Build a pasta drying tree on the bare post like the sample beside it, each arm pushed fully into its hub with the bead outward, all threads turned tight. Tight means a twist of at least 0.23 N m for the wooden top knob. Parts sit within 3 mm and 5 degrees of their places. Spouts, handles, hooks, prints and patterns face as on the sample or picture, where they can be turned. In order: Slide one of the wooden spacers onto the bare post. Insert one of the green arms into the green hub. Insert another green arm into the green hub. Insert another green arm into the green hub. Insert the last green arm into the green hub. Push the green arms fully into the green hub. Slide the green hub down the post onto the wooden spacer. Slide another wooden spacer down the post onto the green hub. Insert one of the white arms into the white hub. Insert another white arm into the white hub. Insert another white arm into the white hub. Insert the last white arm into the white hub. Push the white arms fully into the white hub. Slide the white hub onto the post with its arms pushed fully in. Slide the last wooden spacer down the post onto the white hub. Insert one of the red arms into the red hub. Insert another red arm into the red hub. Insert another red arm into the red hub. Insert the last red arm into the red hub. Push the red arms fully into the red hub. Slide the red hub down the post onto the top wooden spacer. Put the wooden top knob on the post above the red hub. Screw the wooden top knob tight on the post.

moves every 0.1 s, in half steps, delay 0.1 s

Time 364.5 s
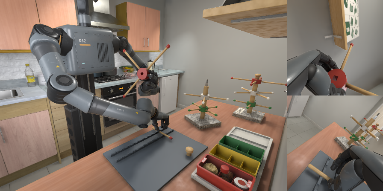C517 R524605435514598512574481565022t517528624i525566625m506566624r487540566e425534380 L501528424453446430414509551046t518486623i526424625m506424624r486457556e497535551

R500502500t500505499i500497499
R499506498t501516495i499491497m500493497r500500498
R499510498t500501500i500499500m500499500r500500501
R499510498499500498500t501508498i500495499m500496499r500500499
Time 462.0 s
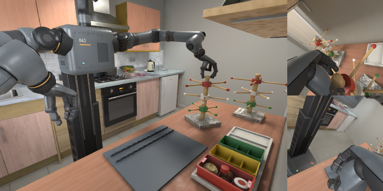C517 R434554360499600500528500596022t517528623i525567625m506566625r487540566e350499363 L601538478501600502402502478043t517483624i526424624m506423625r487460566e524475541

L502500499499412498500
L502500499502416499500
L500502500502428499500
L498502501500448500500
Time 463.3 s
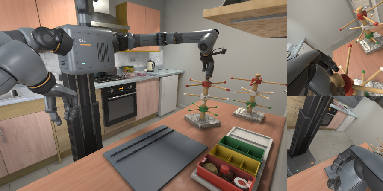C517 R434554360499600500528500596022t517528623i525567625m506566625r487540566e350499363 L601538478501600503449503414038t517481624i526426624m506428625r487460566e532480524

Lt500496500i500504500m500506500
Lt500496500i500504500m500501499
L500500500500502500500t499495500i500504500m500500499
L498500499500516500500t499500500i500504500
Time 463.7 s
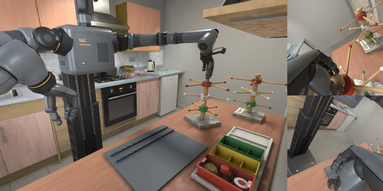C517 R434554360499600500528500596022t517528623i525567625m506566625r487540566e350499363 L601537478501600503449503414028t517476624i526431624m506432625r487460566e532480524

L498500501501536502500t500496499i500501500m500503499
L498500501501562502500t501487497i500505499m500507498r500500498
L498500501501584502500t502479494i499509497m500511496r500500497
L498500499501592502500t502476493i499511497m500512496r500500497
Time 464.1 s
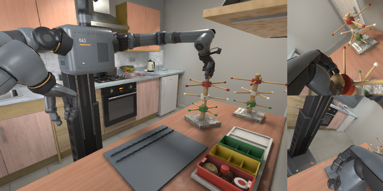C517 R434554360499600500528500596022t517528623i525567625m506566625r487540566e350499363 L601537478501600503423503437026t517474624i525432625m506432625r487460565e528477535

L498500499501588502500i499511497m500513496r500500497
L498500499501580502500t502477493r500500497
L498500501501574502500r500500497
L498500501499566502500r500500497
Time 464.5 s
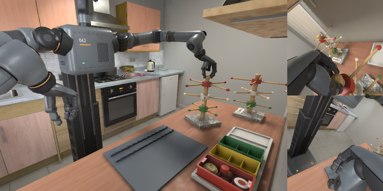C517 R434554360499600500528500596022t517528623i525567625m506566625r487540566e350499363 L601538478501600504401502488024t517473624i525433624m506432625r487460562e523474544

L498500499499556502500
L499500498501550502500r500499498
L500500500501544502500
L500500500500532500500
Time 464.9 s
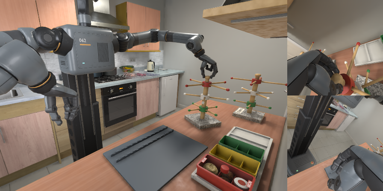C517 R434554360499600500528500596022t517528623i525567625m506566625r487540566e350499363 L601538478501600504405500532024t517473624i525433624m506432625r487460559e519473549

L499500498500520500500r500499498
L499500498500510500500
hold
hold
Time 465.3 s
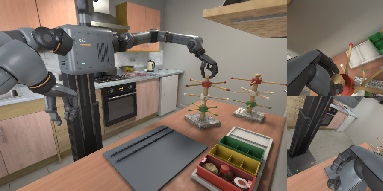C517 R434554360499600500528500596022t517528623i525567625m506566625r487540566e350499363 L601538478502600504412500548024t517474624i525433624m506432625r487458557e518473550

Lt502482495i499508498m500509497r500499500
L499500498501498502500t500494499i500503500m500503499
L499500498501496502500t500501500i500499500m500499500r500501500
L499500498500492500500t500501500i500499500m500499500r500501500
L499500498500484500500t500501500i500498500m500498500
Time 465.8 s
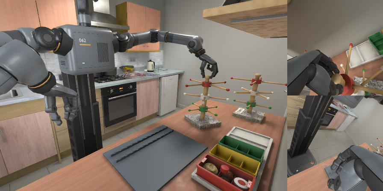C517 R434554360499600500528500596022t517528623i525567625m506566625r487540566e350499363 L601538478501600504411500547026t516475624i525433625m506431625r486458556e518473550

L500500500500474500500t500501500i500497500m500498500
L500500500499464498500t501506500i501494500m500495500r500500502
L500500500499454498500t501507500i501493500m500493500r500501505
L500500500499446498500m500495500r500500506
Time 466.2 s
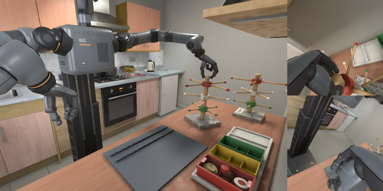C517 R434554360499600500529500596022t517528623i525567625m506566625r487540566e350499363 L601538478502600503403501525035t517479624i526428625m506427625r487458558e519473548

L502498499499442498500r500501506
L502500499499434498500r500501505
L502500499499426498500
L502500499499416498500r500500502
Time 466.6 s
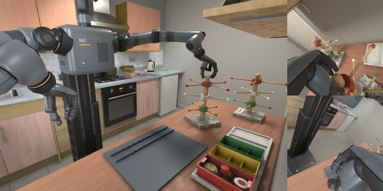C517 R434554360499600500529500596022t517528623i525567625m506566625r487540566e350499363 L601538478502600503402502479043t517483624i526424625m506423625r487460565e524476542

L502500501499410498500
L500502500499416498500t500499500
L500502500502430499500
L500502500502450499500
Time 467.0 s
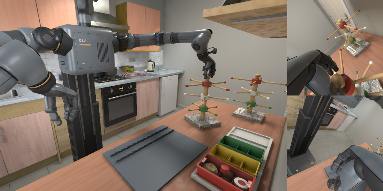C517 R434554360499600500528500596022t517528623i525567625m506566625r487540566e350499363 L601538478502600503433503426043t517483624i526424625m506423625r487460566e531481528

L501500502500468500500
L499500502
L499498502500496500500
hold
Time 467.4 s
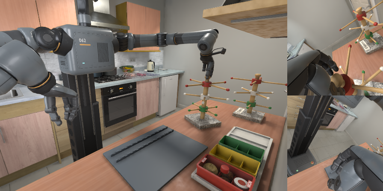C517 R434554360499600500529500596022t517528623i525567625m506566625r487540566e350499363 L601538478501600503449503414042t517482624i526424625m506423625r487460566e532482524

hold
L499502498t500497500i500503500m500504500
L499502498500502500500t500494500i500505500m500506500
Lm500506500
